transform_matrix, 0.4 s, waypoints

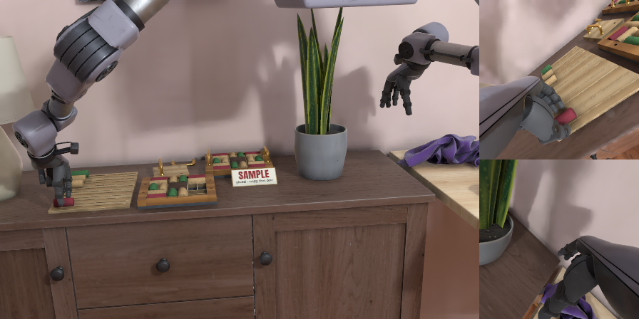R 301 -328 185, 0 1 -100, 100 0 0, 96, tips 15 -12 123, 26 105 124, 5 106 125, -16 106 122, -40 102 103. L 325 593 35, 0 0 -100, -98 18 0, 32, tips 15 -23 124, 23 -70 125, 5 -70 125, -11 -40 66, -27 -37 60. Base. Camera -1003 505 499, 92 -26 -29, -28 -96 -3
right matrix: -0.002 1.000 0.003 0.301 1.000 0.002 0.014 -0.328 0.014 0.003 -1.000 0.185; gripper: 0.096; thumb: 0.015 -0.012 0.123; index: 0.026 0.105 0.124; middle: 0.005 0.106 0.125; ring: -0.016 0.106 0.122; little: -0.040 0.102 0.103
left matrix: -0.182 -0.983 -0.003 0.325 -0.983 0.182 -0.003 0.593 0.003 0.002 -1.000 0.035; gripper: 0.032; thumb: 0.015 -0.023 0.124; index: 0.023 -0.070 0.125; middle: 0.005 -0.070 0.125; ring: -0.011 -0.040 0.066; little: -0.027 -0.037 0.060
base: 0.000 0.000 0.000

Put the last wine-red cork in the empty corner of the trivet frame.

right matrix: -0.003 1.000 0.002 0.301 1.000 0.003 0.015 -0.329 0.015 0.002 -1.000 0.186
left matrix: -0.181 -0.983 -0.003 0.325 -0.983 0.181 -0.002 0.593 0.003 0.002 -1.000 0.029; gripper: 0.018; thumb: 0.015 -0.030 0.124; index: 0.022 -0.062 0.125; middle: 0.005 -0.062 0.125; ring: -0.011 -0.040 0.067
base: 0.000 0.001 0.000
